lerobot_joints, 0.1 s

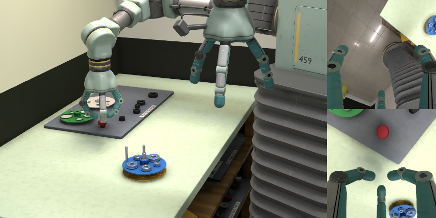R joints 105 82 -117 102 -118 92 56, 390 -513 868, 0 0 -100, -43 90 0, 28, tips 0 -22 132, 19 11 133, -19 11 133. L joints 118 14 -99 78 -101 115 -66, 517 44 1122, 0 0 -100, 0 -100 0, 142, tips 0 82 147, 71 -41 147, -71 -41 147. Torso joints 337. Base. Camera 1269 656 1430, -65 -68 -34, -72 69 -1
{"right_j1.pos": 104.8, "right_j2.pos": 81.8, "right_j3.pos": -117.1, "right_j4.pos": 101.7, "right_j5.pos": -117.9, "right_j6.pos": 92.0, "right_j7.pos": 56.4, "right_grip.pos": 20, "right_thumb_x.pos": 0.0, "right_thumb_y.pos": -22.2, "right_thumb_z.pos": 132.5, "right_index_x.pos": 19.3, "right_index_y.pos": 10.7, "right_index_z.pos": 133.0, "right_middle_x.pos": -19.0, "right_middle_y.pos": 10.8, "right_middle_z.pos": 132.6, "left_j1.pos": 118.0, "left_j2.pos": 14.5, "left_j3.pos": -99.1, "left_j4.pos": 78.2, "left_j5.pos": -101.5, "left_j6.pos": 115.2, "left_j7.pos": -65.7, "left_grip.pos": 100, "left_thumb_x.pos": 0.0, "left_thumb_y.pos": 82.0, "left_thumb_z.pos": 146.6, "left_index_x.pos": 71.1, "left_index_y.pos": -41.0, "left_index_z.pos": 146.5, "left_middle_x.pos": -71.1, "left_middle_y.pos": -41.0, "left_middle_z.pos": 146.5, "t1.pos": 337.4, "forward.pos": 0.0, "left.pos": 0.0, "turn_left.pos": 0.0}

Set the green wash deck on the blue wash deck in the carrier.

{"right_j1.pos": 104.1, "right_j2.pos": 85.3, "right_j3.pos": -117.0, "right_j4.pos": 90.3, "right_j5.pos": -116.0, "right_j6.pos": 91.7, "right_j7.pos": 34.6, "right_grip.pos": 20, "right_thumb_x.pos": 0.0, "right_thumb_y.pos": -22.2, "right_thumb_z.pos": 132.5, "right_index_x.pos": 19.4, "right_index_y.pos": 10.7, "right_index_z.pos": 132.9, "right_middle_x.pos": -19.7, "right_middle_y.pos": 10.7, "right_middle_z.pos": 132.5, "left_j1.pos": 118.0, "left_j2.pos": 14.5, "left_j3.pos": -99.1, "left_j4.pos": 78.1, "left_j5.pos": -101.5, "left_j6.pos": 115.2, "left_j7.pos": -65.8, "left_grip.pos": 100, "left_thumb_x.pos": 0.0, "left_thumb_y.pos": 82.0, "left_thumb_z.pos": 146.6, "left_index_x.pos": 71.1, "left_index_y.pos": -41.0, "left_index_z.pos": 146.5, "left_middle_x.pos": -71.1, "left_middle_y.pos": -41.0, "left_middle_z.pos": 146.5, "t1.pos": 337.4, "forward.pos": -0.1, "left.pos": -0.1, "turn_left.pos": 0.0}
